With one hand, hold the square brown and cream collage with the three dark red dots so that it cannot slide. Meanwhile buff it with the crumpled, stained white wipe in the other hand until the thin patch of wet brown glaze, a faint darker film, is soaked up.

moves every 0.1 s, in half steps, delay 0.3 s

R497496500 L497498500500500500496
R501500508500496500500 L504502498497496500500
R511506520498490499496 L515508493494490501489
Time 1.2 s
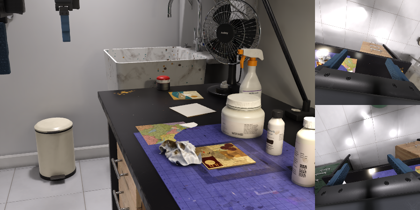C516 R447522364500600500473500596110e389487253 L431523515500600500473500596110e328484587

R525514537500482497500 L528516488490480503500
R537520555500474497494 L541524480485472504492
R543526564500470497500 L547528474481468506500
R545526568499468494500 L549530476481466506493
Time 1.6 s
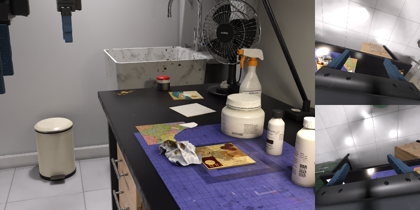C516 R449524367501600500467500594106e392487256 L434525513499600496466503594099e331485585

R543524567499468494500e555500565 L549526476482466505500
R545524568499466494495e556502571 L550526474482466505492
R545524568499466494500e553502571 L550526474482466505500
R543526567499468494500 L550528474481466506493
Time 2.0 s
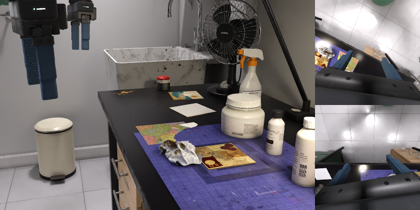C516 R459530381503600500447502584104e402487267 L445532508497598483445512582084e338490582

R546526567499468494500 L552526475481466506500
R546528567501468496495 L552526475482466505492e541530473
R545528568501466496500 L552528475482466505500e538528473
R543526567499468494500 L550526474482466505493e536528474
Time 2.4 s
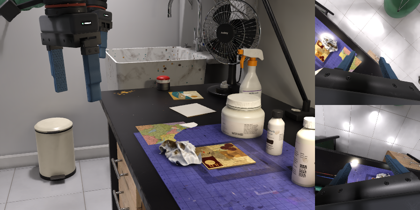C516 R469536395506600500428505570099e412487280 L456538503498595470426519565069e345495578

R543524567499468494500 L552526475482466505500
R545524568499466494495 L553526473482464505492
R546526567501468496500e535516576 L553526473482466505500
R546528567501468496500e534516580 L553526476481466506493
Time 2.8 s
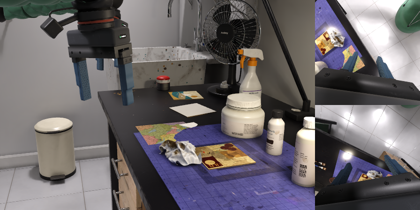C516 R479542409509600501414507551094e419490294 L467544497503591458412522542054e350500574

R546526567499468494500e531520581 L553524476481466503500
R545526568499466494495e531526585 L554526475481466503492
R545526568499466494500e529524588 L554526475482466505500
R546524567499468494500e524522585 L554524475482466505493
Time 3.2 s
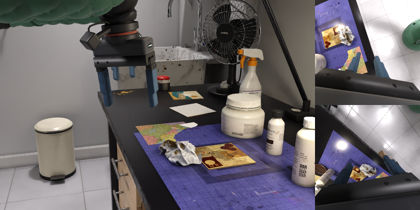C516 R489548423511599503405510529089e425492308 L479550492510585448404522516039e355505570

R545524565499468494500e523526589 L553526476482466505500
R545524565501468496495e520526590 L555524477482466505492
R543526564501468496500 L553526476482466505500
R542526561499468494500 L554524479482466505494
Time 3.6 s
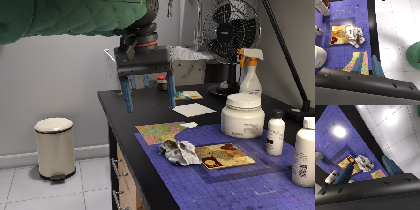C516 R499554437513599505401513505084e430495323 L491556488521578441402518489024e360511565

R539528559499466494500 L556524476481464506500
R533530550501468496500 L553526476483466507490
R526544540501476496500 L553526476484466506500
R521560529501490496497 L552524478483466503500
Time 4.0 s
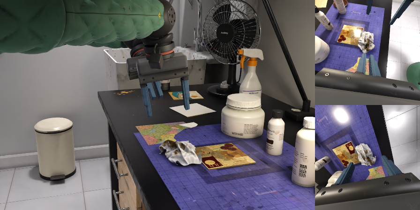C516 R508561450514599507403515482079e432499338 L503562483532571437407511464010e364517560

R511564515501498498497e503546548 L541518483486474502500
R504554508501500498497e501536537 L528512488490482503500
R500530500501500498497 L513500495496490502500
R496512499
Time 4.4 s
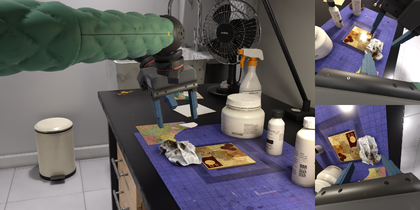C516 R513573457515599509405517472079e433506347 L513568479543565438417502444000e369522554

hold
L498496499
R498498499
hold
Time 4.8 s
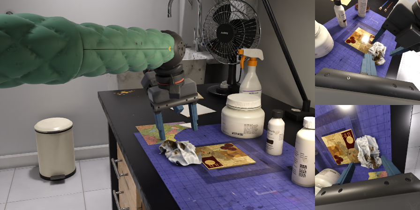C516 R513577457515598509406517472076e433508347 L515569478546564439420500440000e370521553

hold
hold
hold
hold
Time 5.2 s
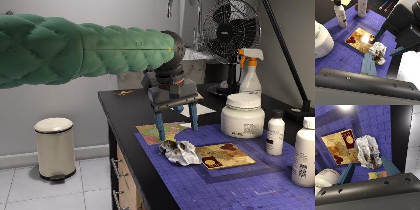C516 R513577457515598509406517472076e433508347 L515569478545564439420500440000e370521553

R497494498 L497494498
R497492498 L497492498
hold
L497494498
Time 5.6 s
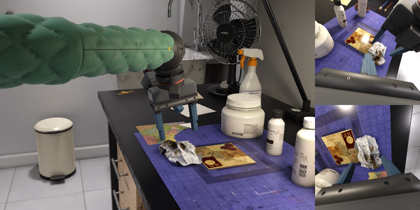C516 R513577457515598509406517472076e433508347 L515569478545564439420500440000e370521553

hold
hold
R497516500
R499534502499500502500
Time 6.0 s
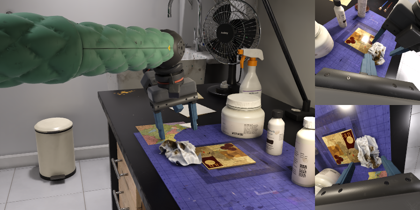C516 R513577457515598509406517472076e433507347 L515568478546564439420500440000e369521553

R500546503
R500538503
R500522500
hold
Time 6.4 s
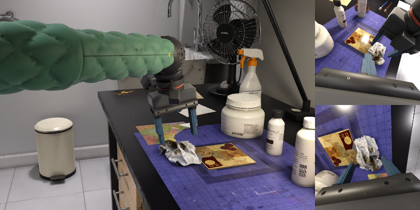C516 R513583458514599509405516472076e433511349 L515568478545564439420500440000e369521553

hold
R497496498500502500460
R498498499500502500460
R498498499500500500460
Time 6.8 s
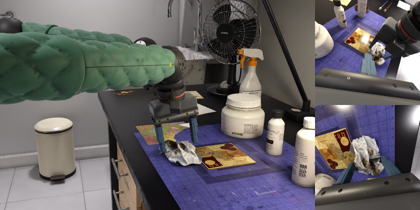C516 R513586458514599509405516472076e433513349 L515568478545564439420500440000e369520553

R498496499500498500460
R497496498500500500490
R497496498501500498490
R498496499501500498490
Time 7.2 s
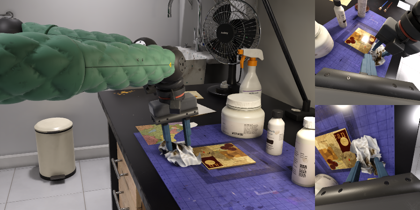C516 R513586458514599509405516472036e433513349 L515568478545564439420500440000e369521553

R500496497500500500470
hold
hold
hold
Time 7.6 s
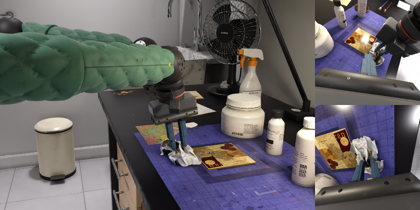C516 R513586458515599509405517472002e433513349 L515568478546564439420500440000e369521553

hold
R498474499
R504454498501498498500e502488521
R528450498502492494500e501488530
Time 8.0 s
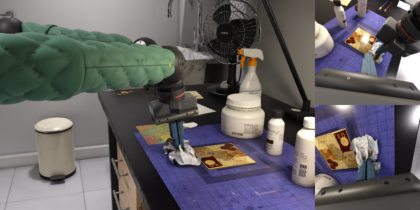C516 R513586458514599509405516472002e433513349 L515568478545564439420500440000e369521553

R558466494501484491500e499500543
R582484494502478487500e499514558
R593500492503474482500e499528565 L500504497
R597502494502474480500e497532574 L511506484
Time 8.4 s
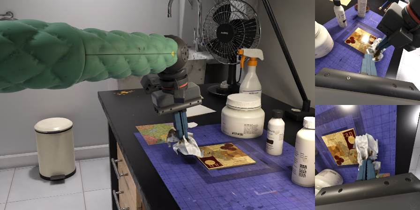C516 R520578457517598510408520467002e433509350 L515568478546564439420500440000e369520553

R595502490501474481500e493532583 L522516469
R572502492501480484500e495530577 L532534454501500498500
R547500492502486490500 L535540454
R522498496502492494500 L527548458
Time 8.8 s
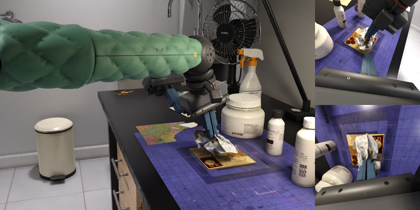C516 R539579456526595515418530451002e433512360 L517571475545564438420499440000e372522550

L521544470
L513542478
R496496499 L510536482
L505520489
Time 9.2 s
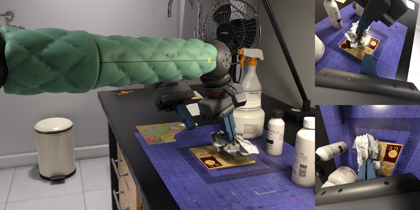C516 R546580455529594518423534446002e433513363 L524580467546564439420500440000e378528540

hold
hold
hold
L496500499
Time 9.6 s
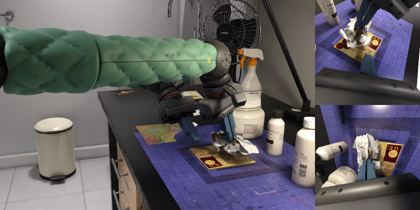C516 R546580455529594518423534446002e433513363 L526586465546564439420500440000e379531536

L497512498
L497516498
R498496499 L498512499
L497506500
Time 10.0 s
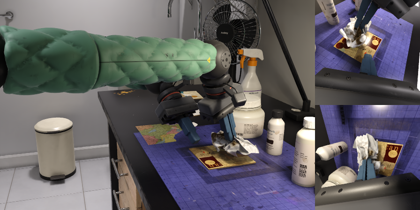C516 R546579455529594518423534446002e433513363 L525587465546564439420500440000e379532536

L497504500
L497504500
L498504499
L498508499
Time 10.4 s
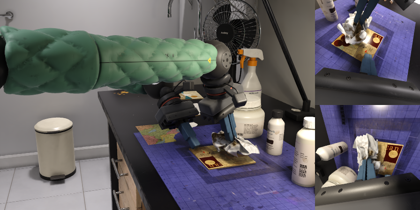C516 R546580455529594518423534446002e433513363 L525590465546564439420500440000e379533536

hold
hold
hold
R496504499
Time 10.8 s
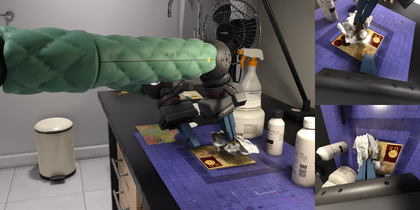C516 R546579455529594518423534446002e433513364 L525590465546564438420500440000e379534535

R496514499
R497518498 L497506498
R498516499
R498512499
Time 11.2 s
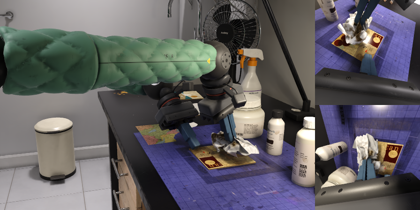C516 R546581455529594518423534446002e432514364 L526590465546564438420500440000e379534535

R496510499
R497504498 L497504500
R498496499
hold
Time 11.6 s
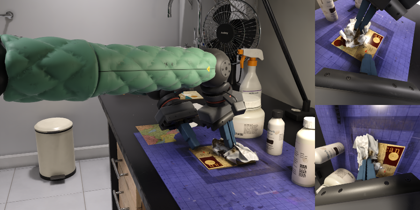C516 R546585456529594518423534446002e432516365 L526590465546564438420500440000e379534535

R497496500
R496498502498500499500
R493498503
R493496500
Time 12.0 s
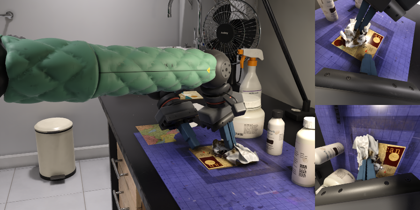C516 R546585456529594518423534446002e432516365 L525590465546564438420500440000e379534535

R492496494
R493496493
R496498492
R499498494
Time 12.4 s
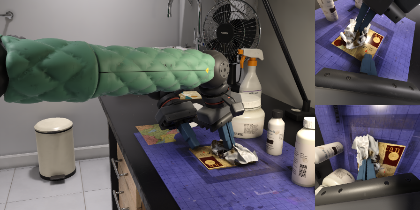C516 R546585456529594517423534446002e432516364 L525590465546564438420500440000e379534535

R503496495
R504496498
R503498502
R503498507
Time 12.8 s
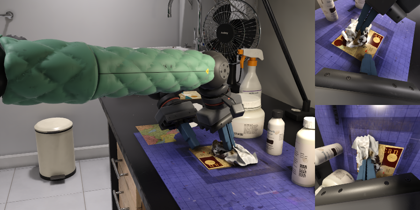C516 R546585455529594517423534446002e432517364 L525590465546564438420500440000e379534535

R499496509
R493498507
R488498504
R488496499
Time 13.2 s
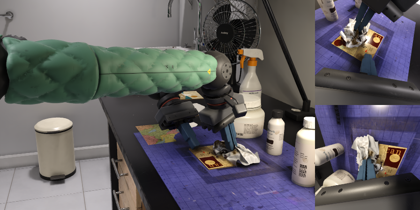C516 R547586456529594517423534446002e432517367 L526590465546564438420500440000e379534535

R489496495
R492498490
R495498489
R499496492
